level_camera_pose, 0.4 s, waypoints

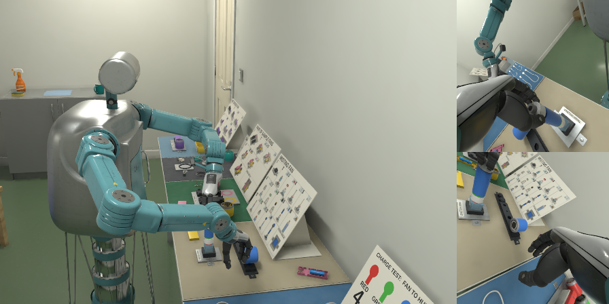R 38 787 1193, 0 100 0, 71 0 70, 44, tips 15 17 124, 23 76 125, 6 76 125. L -57 734 1426, 0 100 0, 5 0 100, 25, tips 16 -26 124, 24 -65 125, 6 -67 125. Base. Camera 920, 1 34 94, 100 -2 0
R509697548500600500571500570044t500500500i500500500m500500500 L486683606500600500505500600025t500500500i500500500m500500500 B500500500

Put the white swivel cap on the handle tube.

R510697548500600500571500570045i500501500m500499500 L486684606500600500579500562010t502472490i498512496m500515494
